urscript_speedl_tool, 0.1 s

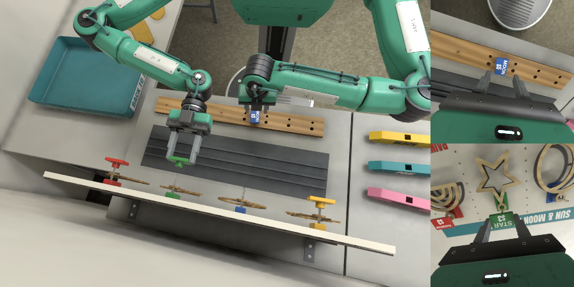R -168 569 163, -21 0 -98, 98 0 -21, 51. L 36 742 371, 0 100 0, 99 0 -11, 50. Base. Camera 837, -13 94 32, 99 14 0

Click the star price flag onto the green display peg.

speedl(in_tool([-0.001, -0.001, 0.053, 0.00, 0.00, 0.00]), a=5) # right
rq_move(160) # right
speedl(in_tool([0.000, 0.000, 0.000, 0.00, 0.00, 0.00]), a=5) # left
rq_move(140) # left
set_base([0.000, 0.000, 0.00])
